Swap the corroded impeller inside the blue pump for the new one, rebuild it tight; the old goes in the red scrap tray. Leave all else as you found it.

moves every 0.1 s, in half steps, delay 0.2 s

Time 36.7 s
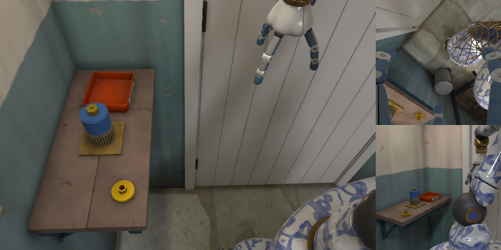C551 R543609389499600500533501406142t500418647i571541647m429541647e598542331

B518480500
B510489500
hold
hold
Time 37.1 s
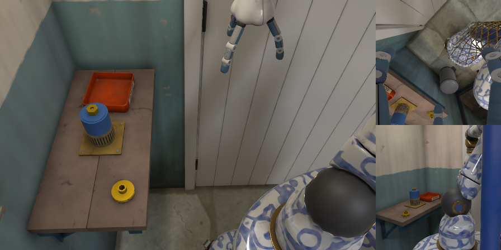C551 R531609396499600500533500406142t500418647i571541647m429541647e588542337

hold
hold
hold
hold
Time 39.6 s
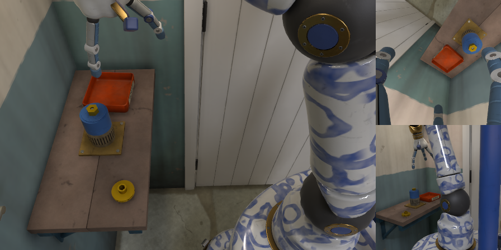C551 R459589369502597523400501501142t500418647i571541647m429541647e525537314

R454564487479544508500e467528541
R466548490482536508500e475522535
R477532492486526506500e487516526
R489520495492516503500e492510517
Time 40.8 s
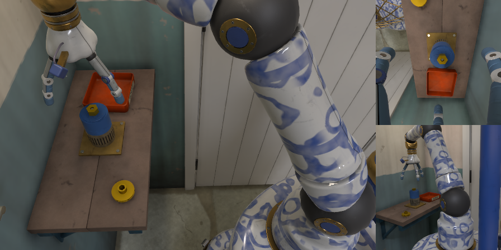C551 R444608364500600500413500550142t500419647i570541647m430541647e516544325

R500500500500602500500t500509499i491495499m509495499
R501500501500602500500t500506500i491495500m509495500
R500500500500602500500t500505500i490495500m510495500
R500500500501602499500t500505500i490494500m510494500
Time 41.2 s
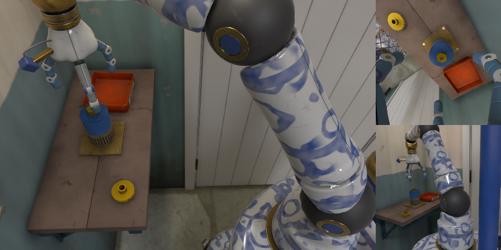C551 R444608364500600499467501594117t500433647i557533647m443533647e514545323

R500498500501600499500t500507500i490494500m510494500
R500498500501602501500t500508500i490494500m510494500
R500500500503604500500t500508500i490494500m510494500
R500500500501604499500t500508500i490494500m510494500
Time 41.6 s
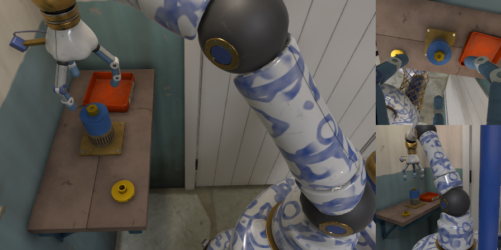C551 R444608364500600499550501586091t500442647i544526647m456526647e512545320

R500500500500602500500t500508500i490494500m510494500
R501500501500602500500t500508500i490494500m510494500
R500500500501600499500t500511500i495497500m505497500
R497506500501580499500t500512500i496498500m504498500
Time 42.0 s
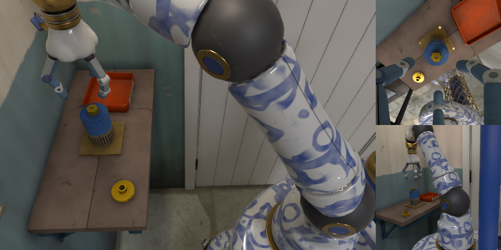C551 R444608364500600499596500526066t500452647i532519647m468519647e510546317

R496516499500552500500t500512500
R494522500500534500500t500506499i490494497m510494497
R494526500501528499500t500500499i499500500m501500500
R494528500500528500500t500502500
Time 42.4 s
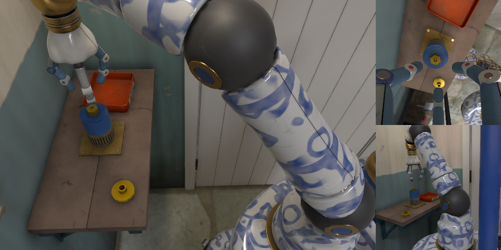C551 R443611364500600499598500481049t500465647i527516646m473516646e508547315

R494528500501528501500i504502501
R493526502501528501500m498501500
R494524500500528500500
R497516500500520500500m499500500
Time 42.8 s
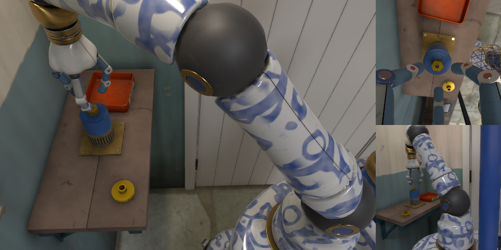C551 R442617364500600500592500460049t500467647i528516647m472516647e506549314

R499506501
hold
hold
R501510499t500501500i499499500m501499500e504496504
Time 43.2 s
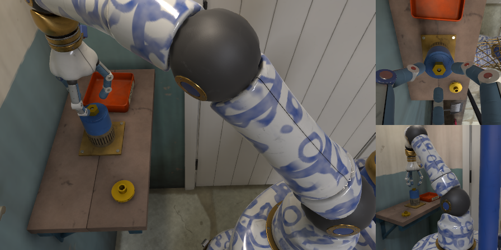C551 R441620364500600500588500452049t500467647i528516647m472516647e505550314

R503520497t500505500i496498500m504498500
R503524497
R500524497t500505500i496498500m504498500
R500520497t500505500i496497500m504497500
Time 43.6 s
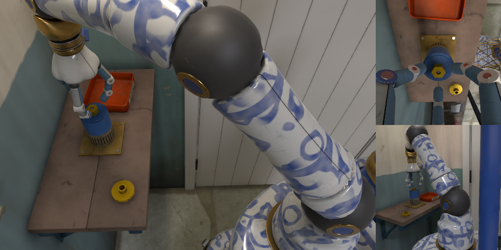C551 R442622364500600500588500452045t500470647i526515647m474515647e505549314

R500512500t500505500i496497500m504497500
R500506500t500505500i496497500m504497500
Rt500505500i495498500m505498500
Rt500505500i495498500m505498500
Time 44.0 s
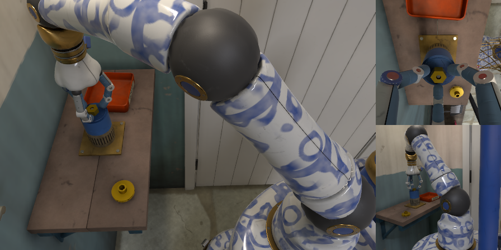C551 R442626364500600500588500452033t500476647i522512647m478512647e505550314

Rt500505500i495498500m505498500
Rt500505500i495497500m504497500
R500498500500498500500t500499500i495497500m504497500
R500498500500490500500t500499500i500500499m502499500
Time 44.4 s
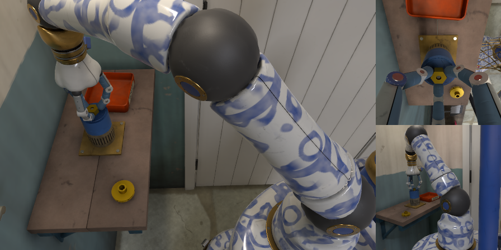C551 R442626364500600500588500452022t500482647i517510647m484510647e505550314

R500500500500480500500t500511495i488492493m512493493
R500500500500464500500t500521490i476486484m523487485
R500500500500450500500t500521490i475485484m524487484
R500498500500434500500t500518491i478486486m522488486
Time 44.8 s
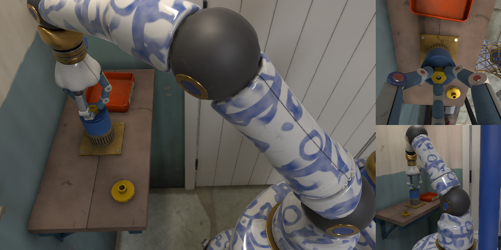C551 R442626364500600500594500467018t500484646i515509646m486508646e505549315

R500498500500422500500
R500498500500408500500t500518490i477485484m524487484
R500498500497398500500t500521488i474483481m526486481
R500498500497392500500t500523487i472482479m529484479
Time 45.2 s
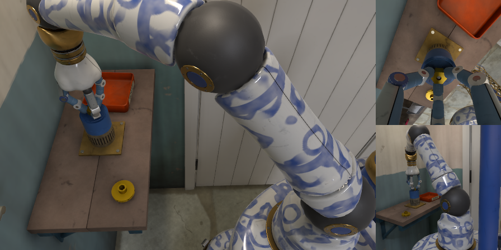C551 R442626364500600500599500514017t500484646i514510646m485508646e506549316

R501498501499394501500t500524486i471481477m530484477
R500498500499392501500
R500498500500392500500
R500498500500392500500
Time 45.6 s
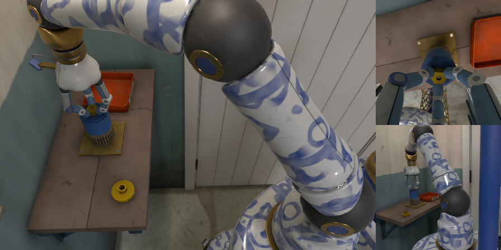C551 R442626364500600499558501581017t500484646i514510646m486508646e508548320

R500498500499392501500
R499498501497392500500
R499500501500392500500
R500500500500392500500
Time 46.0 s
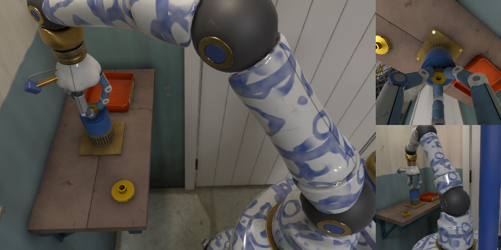C551 R442626364500600500482500598017t500484646i514510646m486508646e510547323

R500498500499392501500
R497500500497390500500e511502524
R499500499499392499500
R499500499500392500500
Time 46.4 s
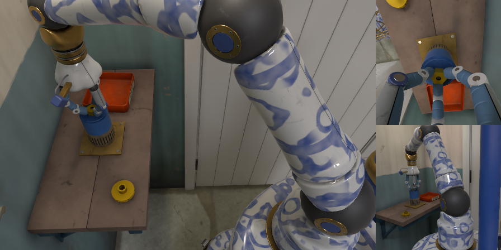C551 R442626364500600500411500545017t500484646i514509646m485507646e513547328

R499500499499394501500t500524485m531486478
R499500499497392500500
R499500499499392499500
R499500499500392500500
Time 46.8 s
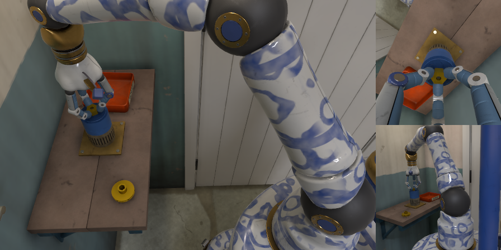C551 R442626364500600500403500476017t500484646i514509646m486508646e514547330

R499500499499392501500
R499500499497392500500
R499500499499392499500
R500500497500394500500
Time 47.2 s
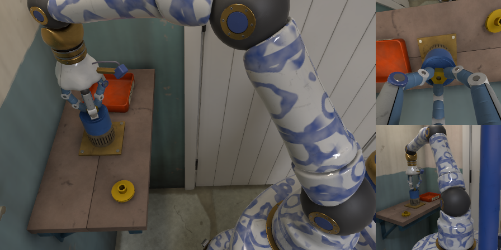C551 R442626364500600499460499408017t500484646i514509646m486508646e516548335

R500500497499392501500e512506525
R500500497497392500500
R500500500499392499500
R500500497500392500500
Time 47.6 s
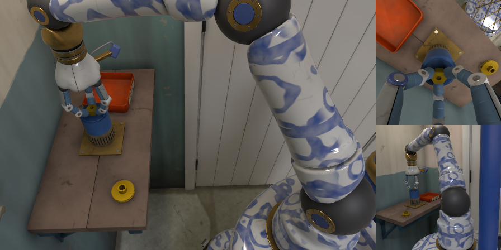C551 R442626364500600499539499408017t500484646i514509646m486508646e518550340

R501500499499400501500
R500500500499440501500
R500500500500478500500
Rt500521488i473483481m527486481
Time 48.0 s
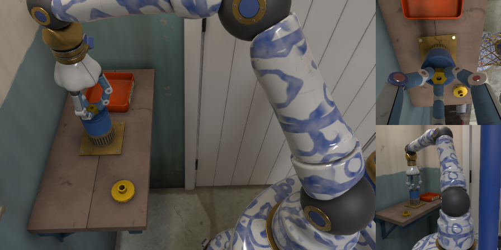C551 R442626364500600499588500452017t500485646i514509646m486508646e520551343

Rt500517491i479486486m522490486
Rt500513494i483489491m517492491
Rt500505498i494496497m506497497
R500500500500502500500t500499500i499500500m499500500
R500500500i501500500
R500498500500510500500t500499499i501501499m499501499
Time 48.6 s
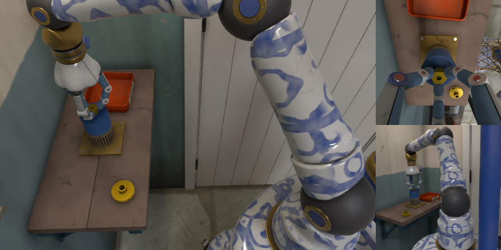C551 R442626364500600500588500453019t500484646i515510647m485509646e520551343

R500498500500548500500t500498499i501501499m499501499
R500498500500588500500t500494500i504502500m495503500
R501498499501608499500t500493500i505502500m494503500
R500500500501610499500t500495501m495502501
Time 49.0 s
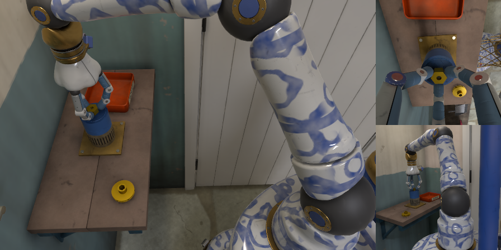C551 R442626364500600499574500433024t500481646i517511646m483510646e519550341

R500500500503610500500
R500500500501610501500m499500500
R500498500500612500500
R500498500500610500500
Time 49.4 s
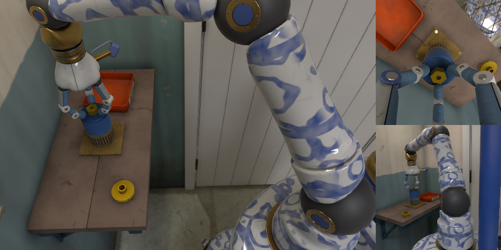C551 R442626364500600500500500400035t500475647i521513646m478513647e517548336

R500500500501612499500
R501500499501612499500
R500500500500610500500e494498489
R500500500500610500500
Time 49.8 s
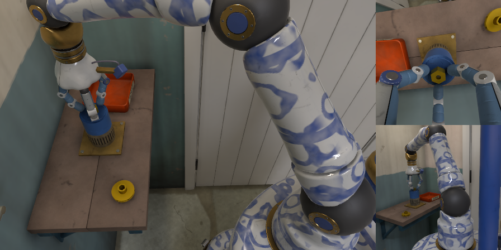C551 R442626364500600500426500433035t500475647i522513646m478513646e515548332

R500500500500612500500
R500498500501612499500
R500498500501610499500
R500500500503610500500
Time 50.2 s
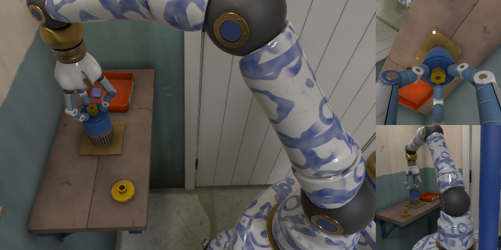C551 R442626364500600499401500510035t500475647i522513646m478513646e513547329

R500500500503610500500
R500500500500612500500
R501500501500612500500
R501500501501610499500
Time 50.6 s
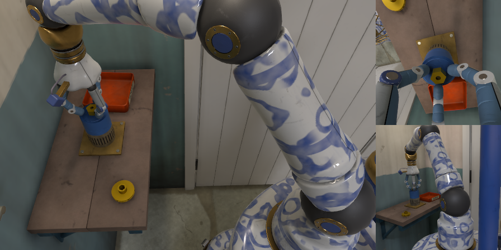C551 R442626364500600500432500574035t500475647i522513646m478513646e512547326

R500498500501608499500
R499500499501610501500
R500500500501610501500e495500487
R501500499501612499500
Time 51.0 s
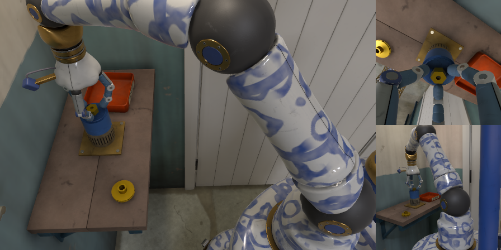C551 R442626364500600499520501598035t500475647i522513646m478513646e509548321

R500500500501610499500
R499500499501610499500
R500498500501610499500
R501498501501612501500
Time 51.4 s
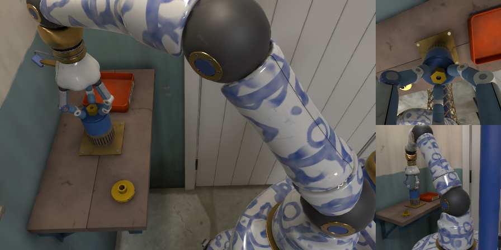C551 R442626364500600500586500551035t500475647i522513646m478513646e507549318

R500500500501610501500
R500500500501602499500
R500500500501564499500
hold
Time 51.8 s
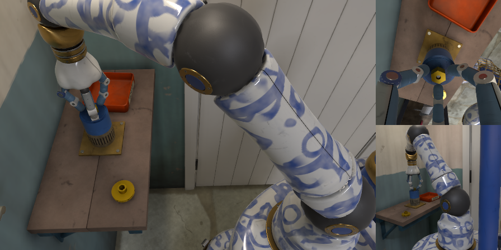C551 R442626364500600499596500471035t500475647i522513646m478513646e505550314

hold
hold
Rt500503500i498499500m502499500
R500500500t500509500i494496500m507496500
